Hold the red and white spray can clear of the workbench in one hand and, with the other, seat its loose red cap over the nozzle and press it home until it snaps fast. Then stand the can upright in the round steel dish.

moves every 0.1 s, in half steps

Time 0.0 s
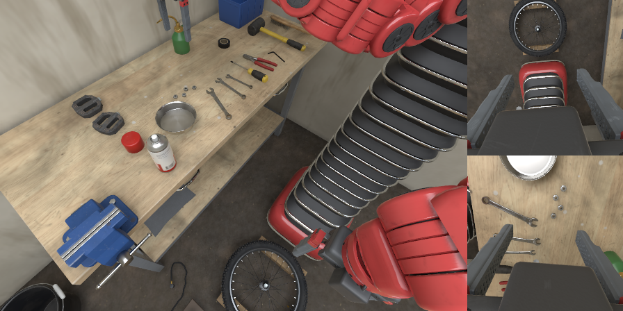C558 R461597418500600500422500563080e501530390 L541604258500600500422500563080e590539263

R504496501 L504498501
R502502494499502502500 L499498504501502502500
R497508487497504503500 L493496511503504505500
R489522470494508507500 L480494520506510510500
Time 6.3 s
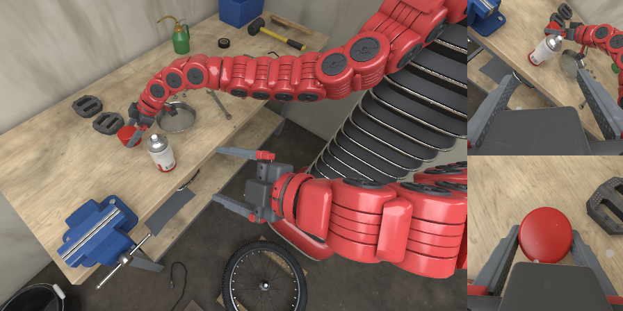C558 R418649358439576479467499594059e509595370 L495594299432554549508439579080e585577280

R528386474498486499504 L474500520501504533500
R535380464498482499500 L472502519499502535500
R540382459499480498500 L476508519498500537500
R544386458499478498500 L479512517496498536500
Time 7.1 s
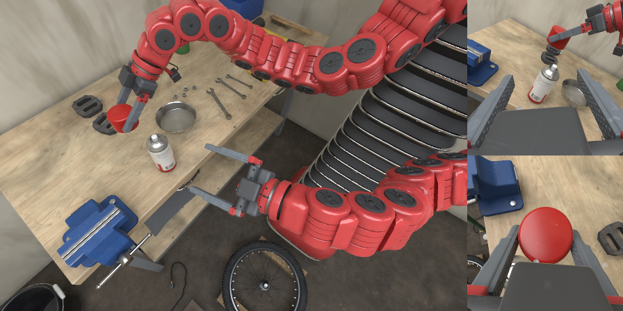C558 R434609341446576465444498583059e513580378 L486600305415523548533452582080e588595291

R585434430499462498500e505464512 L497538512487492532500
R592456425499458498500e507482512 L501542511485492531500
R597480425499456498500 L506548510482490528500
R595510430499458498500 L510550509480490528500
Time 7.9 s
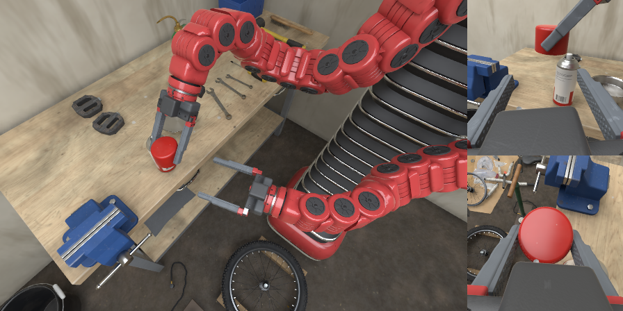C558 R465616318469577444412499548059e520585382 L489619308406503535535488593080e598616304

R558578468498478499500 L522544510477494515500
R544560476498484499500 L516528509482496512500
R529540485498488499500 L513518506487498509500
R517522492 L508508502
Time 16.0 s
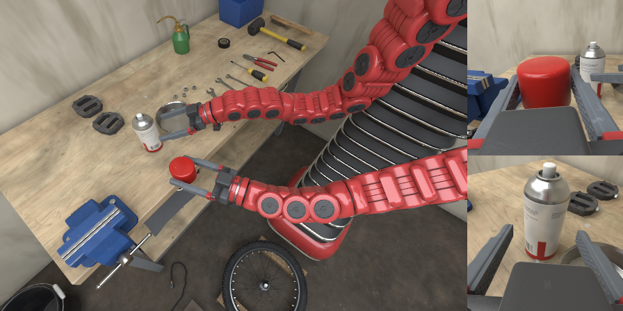C558 R446642362407534490489500599080e559630377 L469624316406499533533501595060e582611297

R456514492 L505442503
R444518493 L505418503e505444483
R440522492 L503398503e503422474
R444518493 L503398503501502498500e500414469
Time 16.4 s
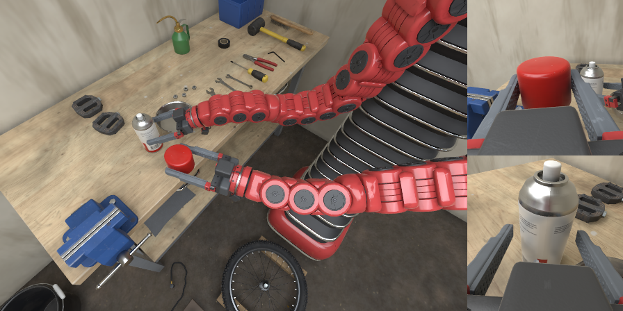C558 R435645360406534490489500599080e550629375 L468609317405498532532500595060e583603295

R460514495 L505418503
R476508498 L507444504
R490500499 L506468502
hold
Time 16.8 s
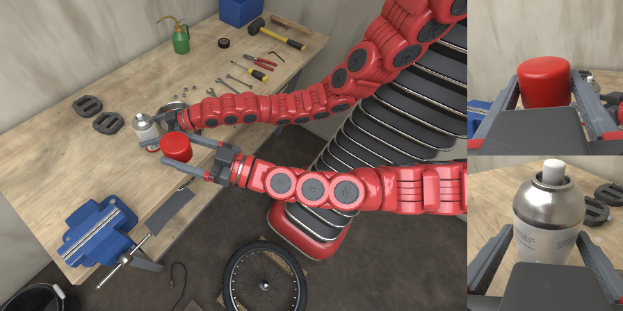C558 R430647360406534490489500599080e544628373 L469600317405499532532500595060e583593292

hold
R504500501500500500460
R504498501500500500460
R502498501500500500460 L504496501
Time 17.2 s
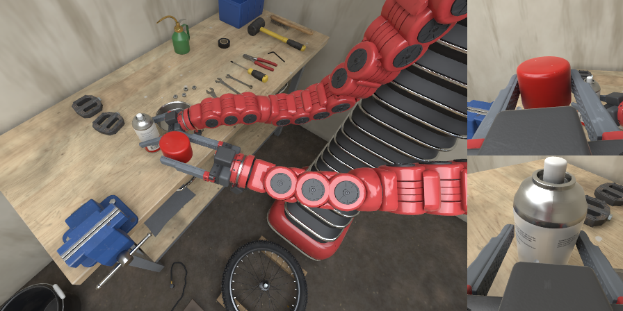C558 R430647360406534490489500599070e544628373 L469600317405499533533500595060e583593292

R502496501500500500460
R502498501500500500460
R502498501500500500490
R502498501500500500490
R502498501500500500490
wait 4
R504486501
R504472501
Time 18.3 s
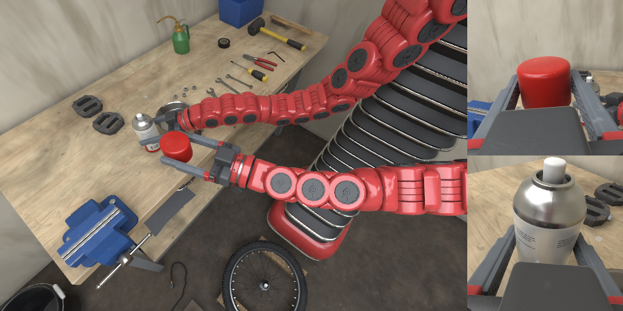C558 R430647360407534490489500599065e544628373 L469600317405499533533500595060e583593292

R503450495500498500500
R507436488499494502500 L504496499
R513430475499486502500
R521442460499478502500
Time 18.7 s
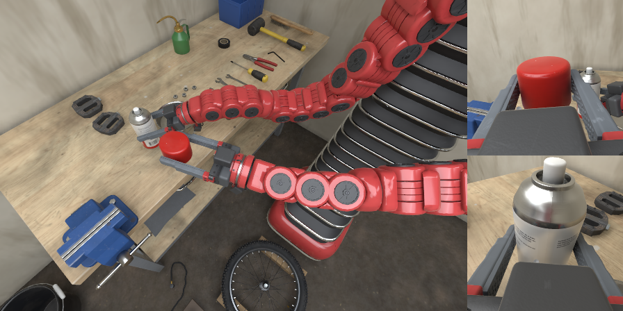C558 R431638358407535487486500599065e543625375 L469600317405499533533500595060e583593292

R528456441499468502500
R537474431499462502500
R543486425499458502500e506492533
R547490424499456502500
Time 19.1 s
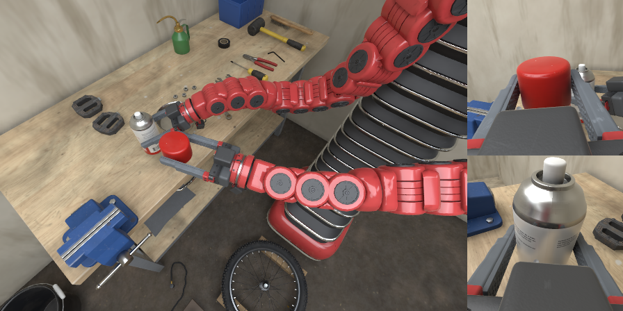C558 R437634346412535467465500594065e544622381 L469600317405499533533500595060e583593292

R551490425499456502500
R555490426499456502500
R558490429499456502500
R562488430498456501500
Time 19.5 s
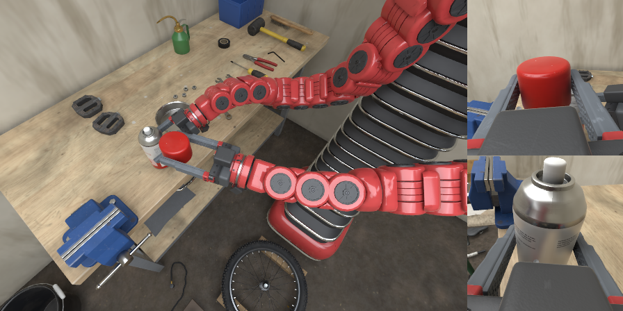C558 R447634333424534445441500581065e545622385 L469600317405499533533500595060e583593292

R566488433498456499500
R567488435500456500500
R568488440499456502500
R569488442499456502500
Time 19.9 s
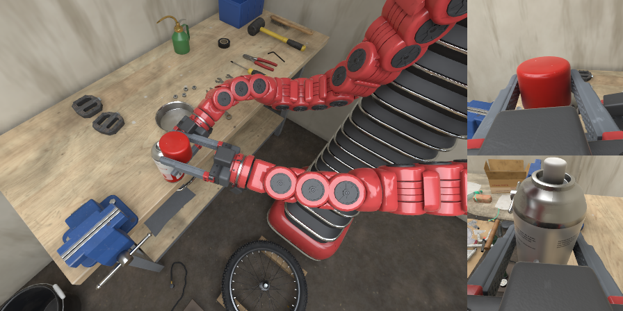C558 R459633321442535426421500562065e545622385 L469600317405499533533500595060e583593292

R565488449498460501500
R559490456498466499500
R545492471498474499500
R532494480500482500500 L504500501
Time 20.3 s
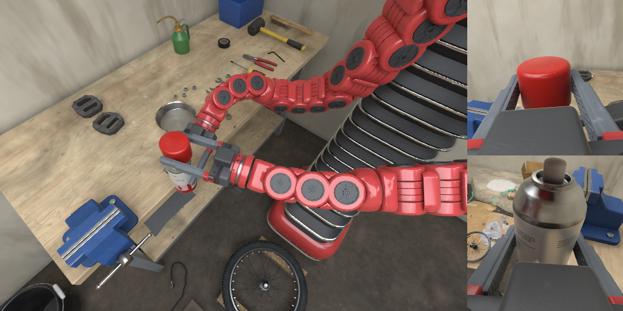C558 R469632312459534415410500543065e543623383 L469600317405499533533500595060e583593292

R517492490499490502500 L504514501
R509494496 L504528501
L504530501
L504522501
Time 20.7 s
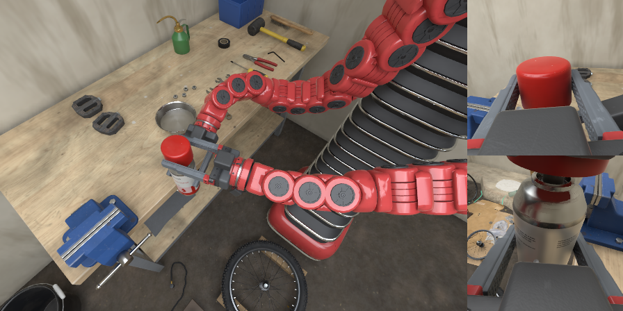C558 R471632311463534413408500539065e543623383 L469603317406499533533499594060e583596293

L502510499500498500490
L504502501
L504498501500500500500
hold
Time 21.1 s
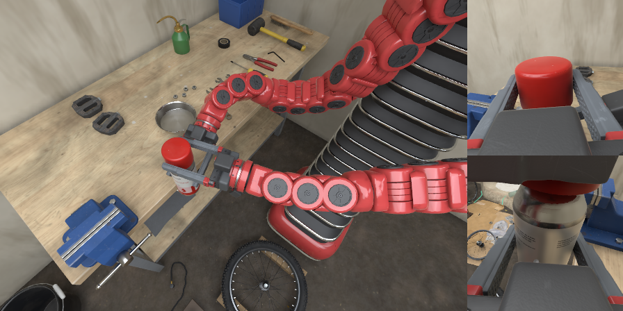C558 R471632311463534413408500539065e543623383 L468606317405499532532500595064e583598294

hold
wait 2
L507508498
L509518498
L509526498
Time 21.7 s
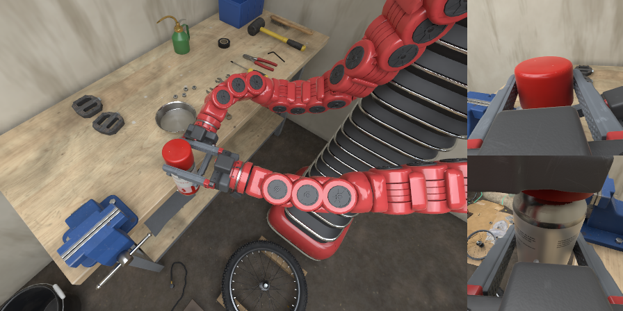C558 R471632311463534413408500539065e543623383 L469607317405500533533500595064e583599294

L506524502
L506522502
L504520501
L504520499
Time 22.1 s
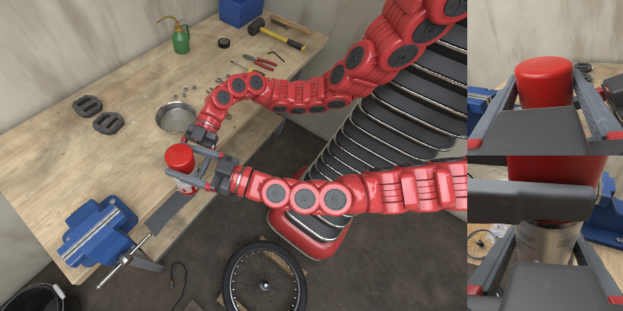C558 R471633311463534414408500539065e543623383 L469612317406499533533500594065e583603295

L504522499
R502488499 L504520499
L507516498
L507506498
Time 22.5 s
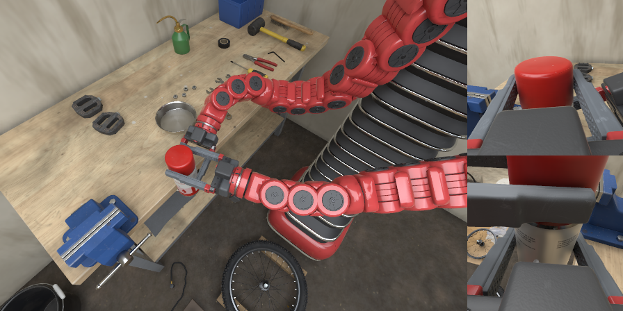C558 R471634311463535414408500539065e543623383 L469613317406498533533500594065e583605296

L506496500
L506490502
L506488502
L504490501
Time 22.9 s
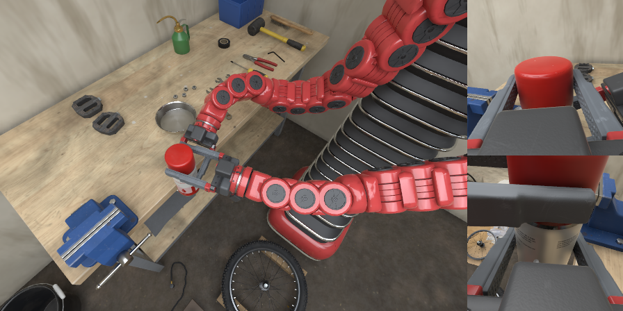C558 R471632311463534413408500539065e543623383 L469611317406499533533500594065e583603296

hold
hold
hold
L506496500500500500516
hold
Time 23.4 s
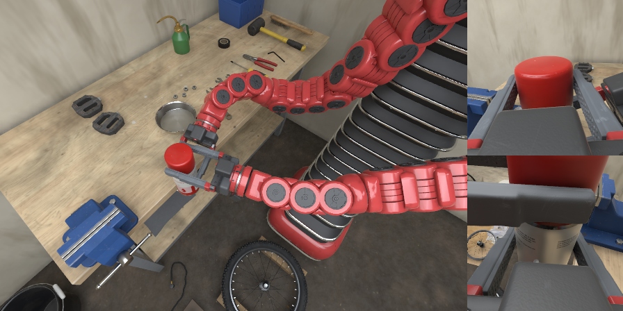C558 R471632311463534413408500539065e543623383 L469611317406499533533500594065e583603295

hold
hold
hold
hold
L509498498e502494492
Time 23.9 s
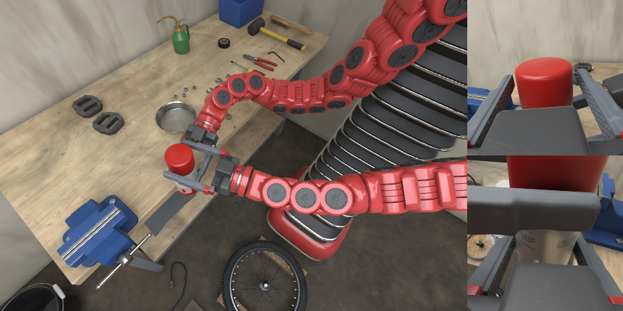C558 R471632311463534413408500539065e543623383 L469611317406499533533500594080e583603295

L520498495
L539500488502500499500
L557502480e550500482
R503494503 L560496477500500500500e553498481
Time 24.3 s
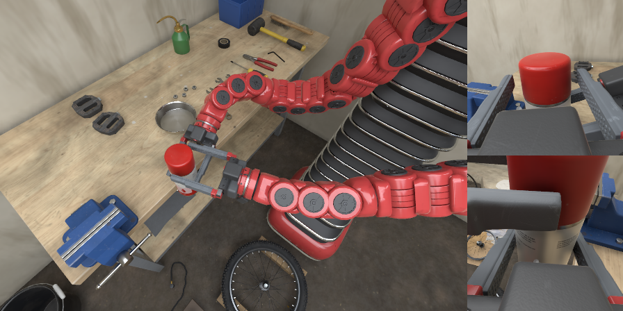C558 R471632311463534413408500539065e543623383 L475612315405500532532499595080e589602293

R502494507 L547492479e540498484
R500496508 L530476489498504506500e523504500
R497498510 L523478492e513518535
R497496510 L525498484500502500500e510528556
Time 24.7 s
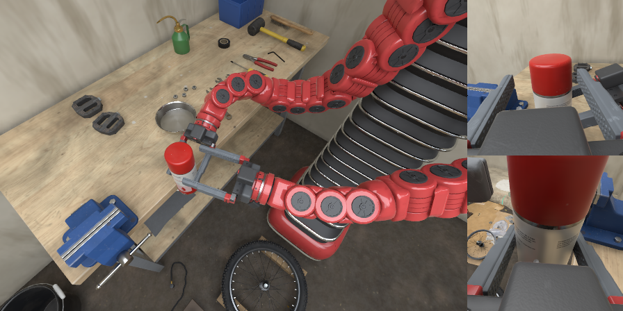C558 R470632312463534413408500539065e542623383 L481608312406497533533501594080e595602293

R499494510500502500500 L530516481e512528557
R499492510 L531518484501498496500
R500494508 L529504485
R491494525499502502500 L529500477
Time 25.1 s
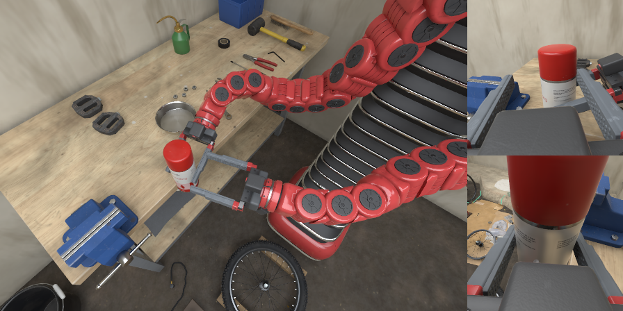C558 R470632314463534414408500540065e542622384 L485611308405500533533500595080e597605303

R477494554499504502500e495500509 L537500462e511518505
R464494588500506500500e482488543 L538498450e512524495
R456492608500508500500e478480560 L529494460e507522488
R458496619500510500500e477476569 L517494476e505516483
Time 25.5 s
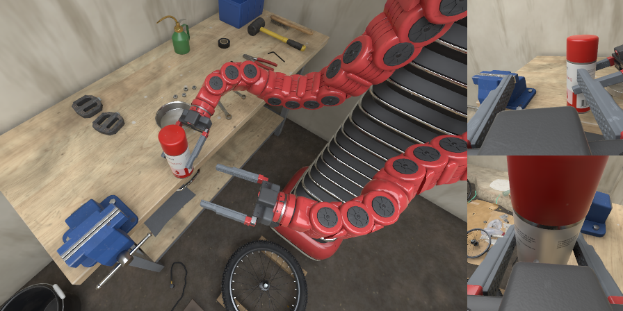C558 R464632327460534415410500543065e539621391 L491612300405500532532500595080e599608304

R461496624500510500500 L509494490
R464496625502510501500
R466496626502510501500
R473498625502510501500
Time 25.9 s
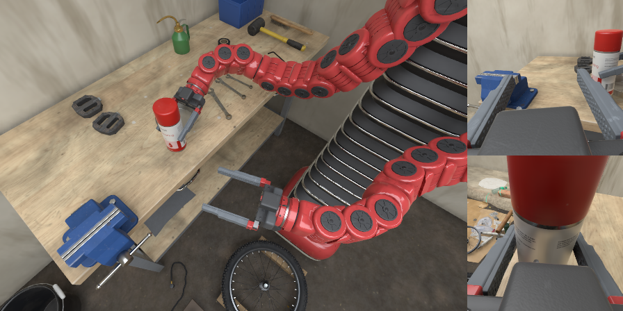C558 R457632348455533417412500547065e536616403 L492611298405500532532500595080e599609303

R474496628502510501500
R479498623502510501500
R484496614500508500500
R490496592500506500500
